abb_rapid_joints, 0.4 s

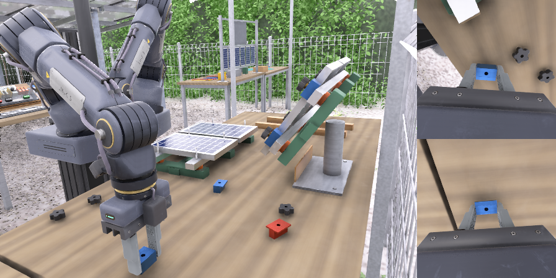R joints 33 60 16 52 -36 64 -11, 583 -464 33, 0 0 -100, 0 100 0, 39. L joints -49 69 13 89 -34 45 -35, 291 -203 39, 0 0 -100, 87 -49 0, 39. Torso joints 579. Base. Camera 907 -782 362, -49 82 -29, 87 50 -5
T_ROB_R: MoveAbsJ [33.0,59.9,16.3,52.2,-36.0,64.3,-10.7], vmax, fine, tool0;
T_ROB_R: g_MoveTo 39.5;
T_ROB_L: MoveAbsJ [-49.2,69.2,12.6,89.2,-33.9,44.8,-34.8], vmax, fine, tool0;
T_ROB_L: g_MoveTo 39.5;
Set_torso [578.6];
Set_base [0.0,0.0,0.0];

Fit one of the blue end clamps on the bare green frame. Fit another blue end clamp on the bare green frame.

T_ROB_R: MoveAbsJ [24.4,48.1,10.8,74.0,-33.0,56.5,21.8], vmax, fine, tool0;
T_ROB_R: g_MoveTo 29.6;
T_ROB_L: MoveAbsJ [-45.1,54.0,14.3,100.2,-31.2,48.4,-35.2], vmax, fine, tool0;
T_ROB_L: g_MoveTo 0.0;
Set_base [0.0,0.1,0.0];
